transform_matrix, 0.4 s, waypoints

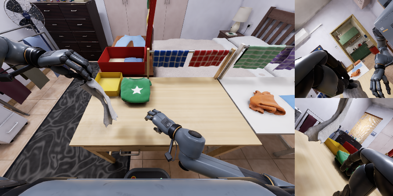R 364 -24 860, 36 32 -88, 67 56 48, 50, tips 17 14 124, 27 80 125, 6 80 125, -16 80 121. L 417 220 1117, -2 -64 -77, 3 77 -64, 0, tips 17 -47 120, 24 -58 125, 6 -57 125, -13 -50 121. Base. Head 0 50. Camera 127 0 1350, 64 0 -77, 0 -100 0
right matrix: -0.643 0.674 0.365 0.364 0.766 0.559 0.317 -0.024 0.010 0.483 -0.875 0.860; gripper: 0.050; thumb: 0.017 0.014 0.124; index: 0.027 0.080 0.125; middle: 0.006 0.080 0.125; ring: -0.016 0.080 0.121
left matrix: -0.999 0.029 -0.021 0.417 0.036 0.767 -0.640 0.220 -0.002 -0.641 -0.768 1.117; gripper: 0.000; thumb: 0.017 -0.047 0.120; index: 0.024 -0.058 0.125; middle: 0.006 -0.057 0.125; ring: -0.013 -0.050 0.121
base: 0.000 0.000 0.000
head: -0.001 0.872

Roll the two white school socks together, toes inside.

right thumb: 0.017 0.013 0.124; index: 0.026 0.080 0.125; middle: 0.006 0.079 0.125; ring: -0.015 0.081 0.121
left matrix: -0.998 0.046 -0.036 0.411 0.059 0.767 -0.639 0.210 -0.002 -0.640 -0.768 1.116; thumb: 0.021 -0.071 0.107; index: 0.023 -0.037 0.116; middle: 0.006 -0.047 0.119
